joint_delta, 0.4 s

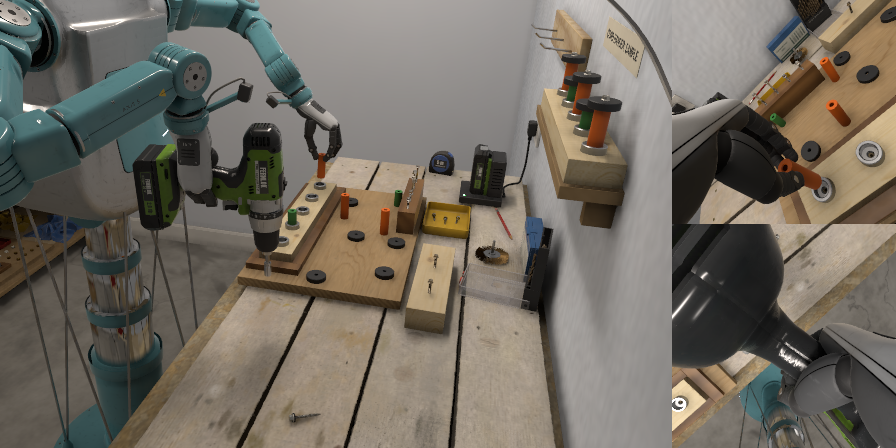R joints 54 57 -50 128 84 -99 148, 346 -182 257, -8 73 -67, 7 -67 -74, 0, tips 15 58 109, 21 44 88, 5 37 78. L joints 70 80 -98 126 30 -50 71, 396 340 145, 0 0 -100, -100 -1 0, 11, tips 15 -33 124, 21 -58 125, 4 -60 126. Torso joints 446. Base. Camera 748 -1034 648, -20 88 -44, 97 24 3

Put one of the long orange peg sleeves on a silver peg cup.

R508499499511493490510500t506531472i498488487m501498490 L497516499505503514490489t501486495i499508497m501507497 B500500500
